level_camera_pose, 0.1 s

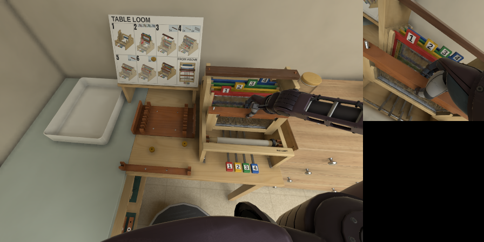R 272 512 392, -19 98 1, 9 0 100, 24, tips 13 19 104, 19 55 106, 5 56 105, -9 36 47, -18 35 43. Base. Head -10 56. Camera 1486, 0 83 56, 100 0 0
R568628348481598501509500600024t500500500i500500500m500500500r500500500l500500500 B500500500 E500500

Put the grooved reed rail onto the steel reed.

R568628348481598501509500600009t500501500i500499500m500499500
